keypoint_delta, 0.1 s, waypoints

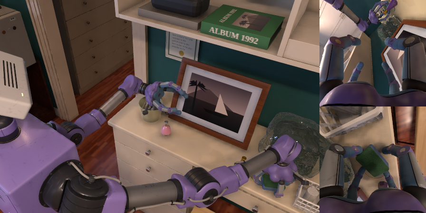R 532 1045 728, 15 98 11, -99 13 10, 98, tips 0 -54 180, 50 0 181, 0 63 180, -49 0 181. L 105 821 1017, 87 3 -49, -4 100 0, 100, tips 0 60 179, 59 0 179, 0 -60 179, -60 0 179. Camera 1937, 1 64 77, 100 -1 0

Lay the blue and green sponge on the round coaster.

R499501501479502500526499495t500506499i487500499m500492500r513500499 L501500501499496499499505498t500500500i500500500m500500501r500500501
